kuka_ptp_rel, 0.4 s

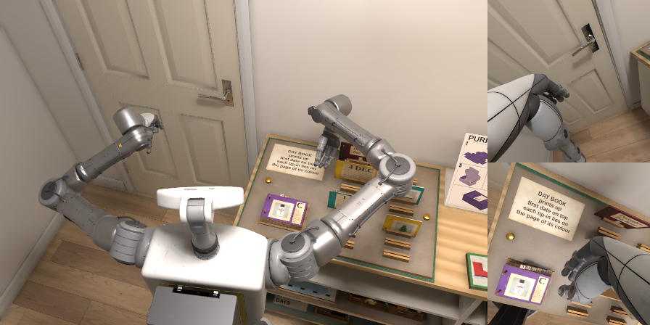R joints 78 65 -72 95 108 -94 71, 591 -276 213, -72 32 -62, 56 -28 -78, 17, tips 16 34 135, 25 67 136, 7 67 136, -11 68 131. L joints 39 68 -18 131 60 -94 55, 585 336 290, 0 0 -100, -100 0 0, 104, tips 9 10 133, 25 -112 135, 7 -113 135, -11 -113 131. Torso joints 715. Base. Camera -467 -243 1523, 61 14 -78, 15 -99 -6

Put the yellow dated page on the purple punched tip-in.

R: PTP_REL {A1 -3.86, A2 8.49, A3 1.67, A4 3.71, A5 -10.34, A6 11.63, A7 -8.66}
R: GRIP(16.5)
